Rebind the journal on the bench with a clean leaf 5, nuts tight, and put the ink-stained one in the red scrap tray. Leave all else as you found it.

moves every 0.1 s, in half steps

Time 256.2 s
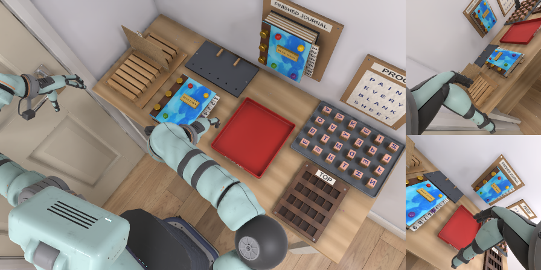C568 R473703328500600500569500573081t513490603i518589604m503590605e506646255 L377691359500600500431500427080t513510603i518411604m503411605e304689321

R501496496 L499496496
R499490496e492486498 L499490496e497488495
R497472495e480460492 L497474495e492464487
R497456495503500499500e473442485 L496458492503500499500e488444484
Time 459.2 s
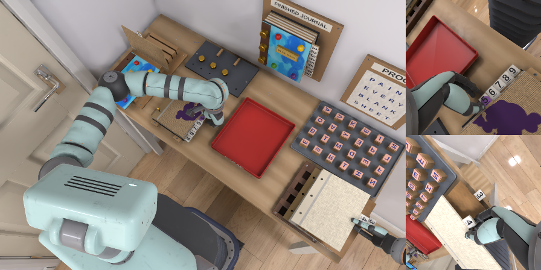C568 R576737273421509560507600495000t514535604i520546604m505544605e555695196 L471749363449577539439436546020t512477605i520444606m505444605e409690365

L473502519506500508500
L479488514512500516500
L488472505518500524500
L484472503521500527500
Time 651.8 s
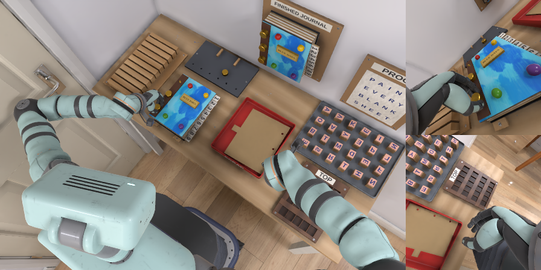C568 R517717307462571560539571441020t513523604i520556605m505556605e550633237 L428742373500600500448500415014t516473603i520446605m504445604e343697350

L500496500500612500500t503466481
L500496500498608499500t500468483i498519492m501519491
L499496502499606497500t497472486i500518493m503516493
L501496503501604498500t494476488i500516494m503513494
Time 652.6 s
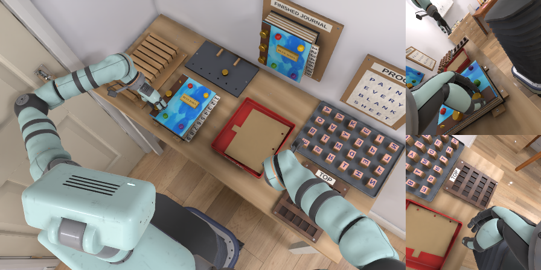C568 R517717307462571560539571441020t513523604i520556605m505556605e550633237 L428742374500600500418501557015t518474604i520446605m505447605e345694353

L503496497500610500500t489491497i499505499m500504499
L503494497500590500500t496494498i499503499m500502499
L503494497499548502500t502498500i499500500m500501500
L501496496499516502500t505499500i500499500m500499500
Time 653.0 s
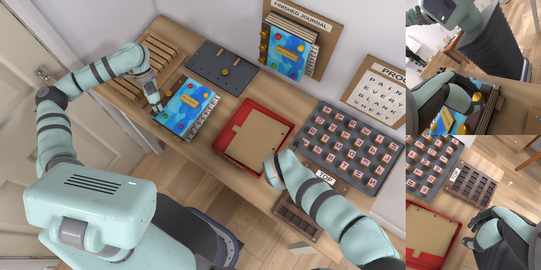C568 R517717307462571559539571441020t513523604i520556605m505556605e550633237 L428742374500600499457501590018t517476604i520445605m505447605e358697360

Lt503500500i500499500m500498500
Lt501501499i500498500m500497500
Lt501501499i500498500m500497500
Lt501502499i500497500m500497500
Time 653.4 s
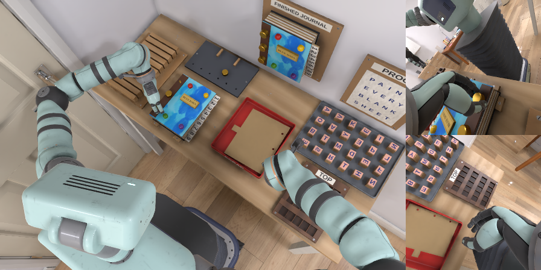C568 R517717307462571560539571441020t513523604i520556605m505556605e550633237 L428742374500600499458501591021t519478604i520443605m505444605e359697360

L501496498500480500500
L499496497500436500500t499502500
L497498497502404501500t496502501m501499500
L497498497502394501500
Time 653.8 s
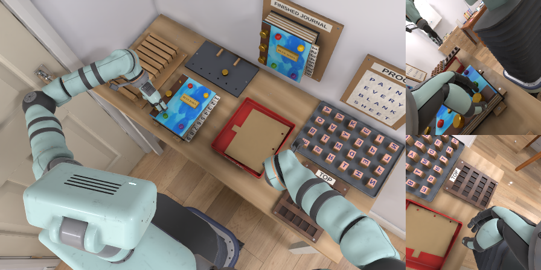C568 R517717307462571560539571441020t513523604i520556605m505556605e550633237 L428742374499600500418500557026t517480604i520441605m505442605e349695355

L499496497501412498500t496501501
L501496498499456497500t497500500m500499500
L503498499501488498500t497500500
hold
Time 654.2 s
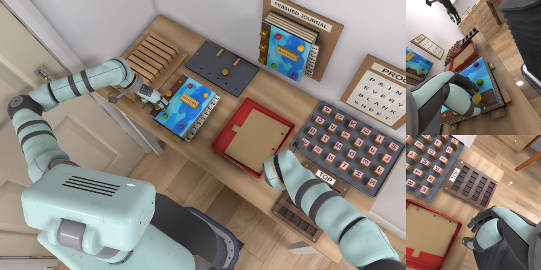C568 R517717307462571560539571441020t513523604i520556605m505556605e550633237 L428742374501600500405501530027t514481604i520441605m505441605e342692351

L501498498500500500500t499495500i500505500m500504500
Lm500507500
Lt500495500i500505500m500504500
L499496497t500501500i500506500m500504500
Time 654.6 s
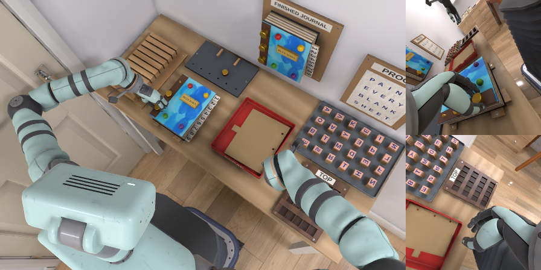C568 R517717307462571560539571441020t513523604i520556605m505556605e550633237 L428742374501600500405501530019t513478605i520446606m505446605e342692351

Lt500494498i500503499m500502499
Lt502477492i498511496m499510496
Lt505462481i497517492m499517491
Lt506458476i497520491m499519490
